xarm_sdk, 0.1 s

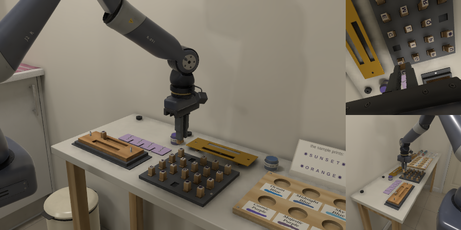R 557 -183 88, 0 0 -100, -99 -14 0, 13. Camera -95 -801 493, 66 66 -36, 71 -70 1
arm.set_servo_cartesian([557.0, -182.6, 87.8, -179.9, -0.3, -82.2])
arm.set_gripper_position(97)

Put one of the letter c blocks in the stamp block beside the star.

arm.set_servo_cartesian([535.6, -134.5, 90.1, -180.0, -0.3, -82.2])
arm.set_gripper_position(51)
